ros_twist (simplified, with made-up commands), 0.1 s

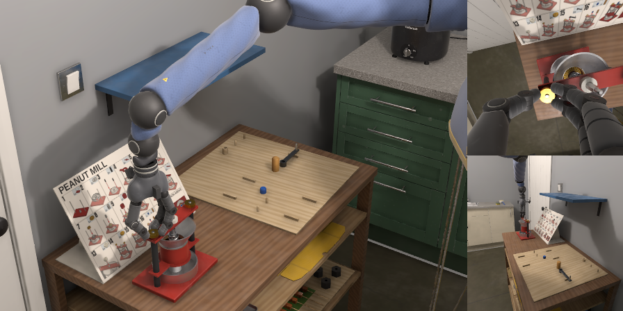R 949 -9 1006, 0 0 -100, -77 -64 0, 18, tips 0 -20 177, 15 19 178, -15 22 178. Base. Camera 714 1522 2129, 1 -86 -51, -100 0 -1

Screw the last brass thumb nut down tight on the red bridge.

twist: {linear: {x: 0.000, y: 0.000, z: 0.000}, angular: {x: 0.01, y: 0.00, z: -1.89}}
gripper: {position: 0.003}
thumb: {thumb_x: 0.000, thumb_y: 0.000, thumb_z: 0.000}
index: {index_x: 0.000, index_y: 0.000, index_z: 0.000}
middle: {middle_x: 0.000, middle_y: 0.000, middle_z: 0.000}
cmd_vel: {linear: {x: 0.000, y: 0.000}, angular: {z: 0.00}}
